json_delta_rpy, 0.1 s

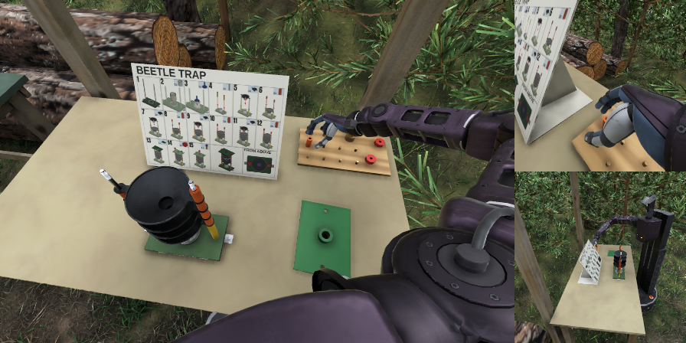R 484 -361 96, 6 55 -84, 99 -10 1, 42, tips 13 12 105, 20 67 106, 6 67 105, -8 34 55, -19 34 49. Base. Camera 115 -30 631, 51 -20 -84, -37 -93 0

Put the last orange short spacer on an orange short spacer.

{"arm": {"position": {"x": 7.2, "y": -11.8, "z": -5.9}, "rotation": {"roll": 0.4, "pitch": 0.1, "yaw": -2.2}, "grip": 0.53}}
